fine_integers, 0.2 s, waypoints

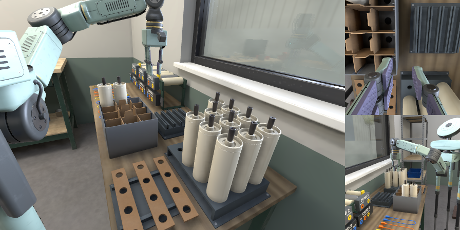R 646 -187 270, 0 1 -100, 64 -77 -1, 28. Base. Camera -2 -407 403, 88 18 -44, 22 -97 5
64630,-18725,27027,-29446,-10593,-78,2797,0,0,0

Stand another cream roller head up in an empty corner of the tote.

63810,-24006,26826,-29515,-10600,-55,2798,-2,15,1
